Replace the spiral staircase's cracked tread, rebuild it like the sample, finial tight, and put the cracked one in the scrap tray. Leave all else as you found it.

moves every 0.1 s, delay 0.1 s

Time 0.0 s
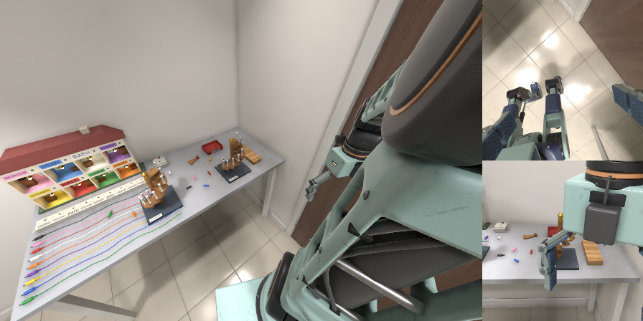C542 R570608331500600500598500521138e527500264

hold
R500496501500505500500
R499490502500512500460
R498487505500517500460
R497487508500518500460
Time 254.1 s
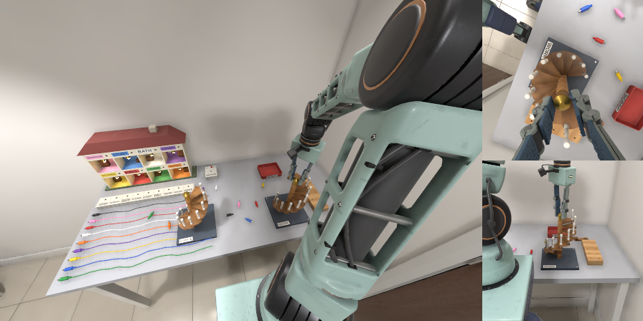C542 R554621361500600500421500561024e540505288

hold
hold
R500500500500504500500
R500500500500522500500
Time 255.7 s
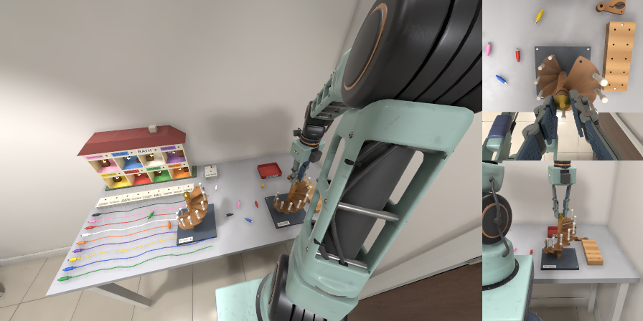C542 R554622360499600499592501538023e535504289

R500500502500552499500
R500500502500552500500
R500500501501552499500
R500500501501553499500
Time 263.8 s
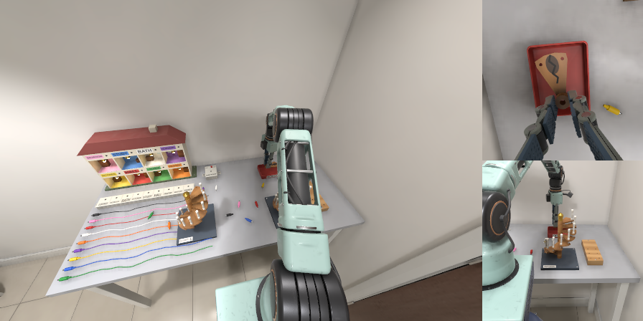C542 R535661424499600500539500408020e532553345

R498519499
R500519500
R500517500
R500515500
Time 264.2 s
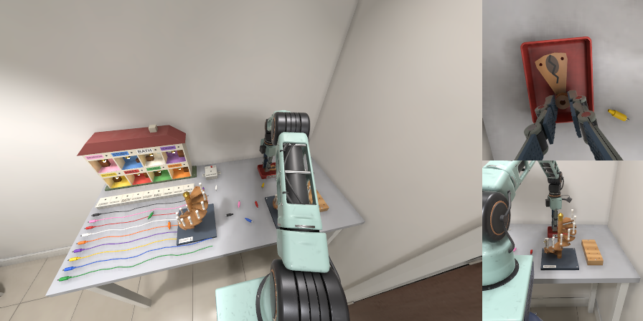C542 R534669424499600500539500408020e531556347

R500508500
hold
R500500500
hold
R500500500499500500516
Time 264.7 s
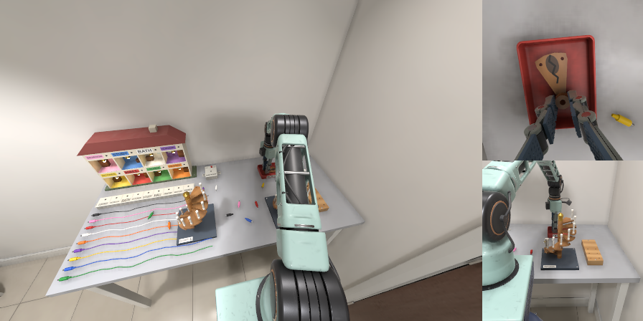C542 R534672424499600500539500408020e531558347

hold
R500499500
hold
hold
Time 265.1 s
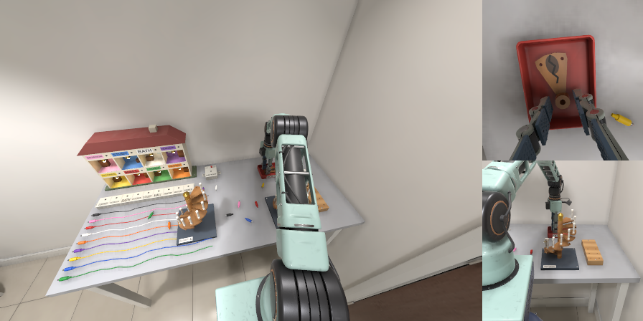C542 R534672424499600499539500408036e531559348

hold
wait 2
R500490500
R500479500
R500466500
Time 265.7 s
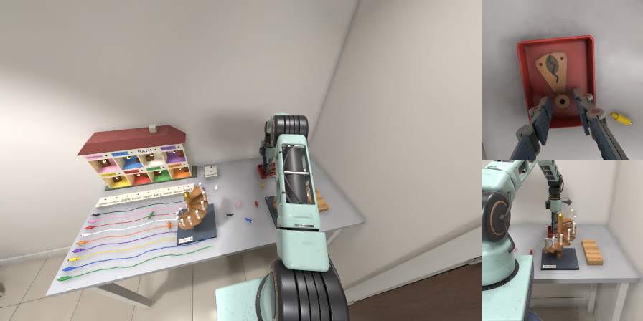C542 R534670424499600499539499408036e531558347

R500458498500500500540
R500453495500500500540
R500453491500500500540
R499455486500500500540
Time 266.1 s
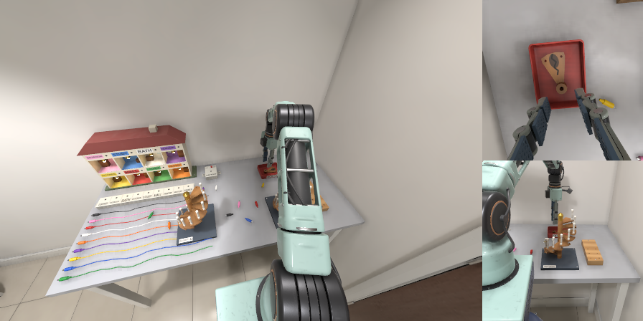C542 R534653423499600500539500408047e531548343

R499461481499500500540
R499472482499500500540
R499482486499500500540
R499491492499500500536
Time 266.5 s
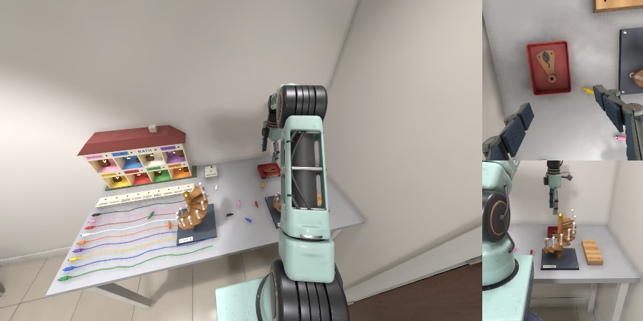C542 R534636416499600500539500408102e530535334

hold
hold
hold
hold
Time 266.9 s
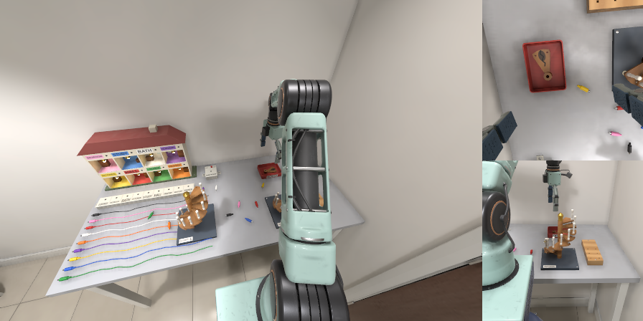C542 R534634414499600499539500408138e530532332

hold
hold
hold
hold
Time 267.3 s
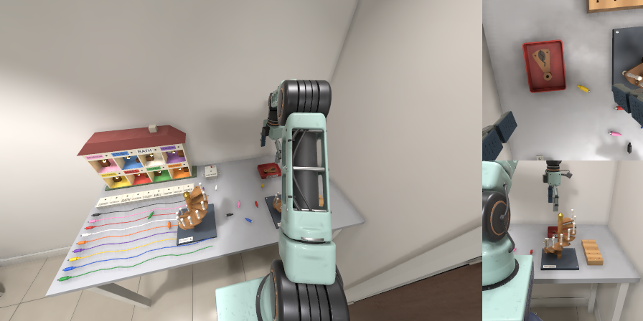C542 R534634414499600499539500408138e530533332

hold
hold
hold
hold
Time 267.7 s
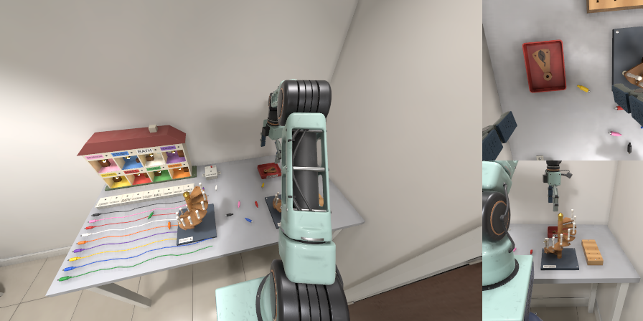C542 R534634414499600499539500408138e530533332

done
